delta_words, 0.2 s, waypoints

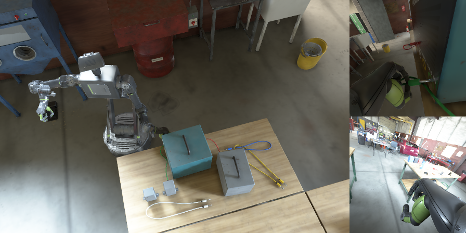R -1029 1702 1007, 21 91 -36, -42 -25 -87, 16, tips 17 25 106, 17 68 107, 6 44 74, -10 40 66, -22 39 59. L -175 2009 970, 31 90 -32, -86 12 -49, 0, tips 16 -36 106, 21 -54 109, 7 -45 62, -10 -43 55, -22 -42 51. Base. Camera 2040, -5 86 51, 100 6 0

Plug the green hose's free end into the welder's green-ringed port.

R near 1 tipaway 0 open 1t500500501i500501500m500500501r500500500l501501499 L right 2 down 2 near 3 tipaway 0t503491496i499508495m500500501r500500500l501501501 B501500500
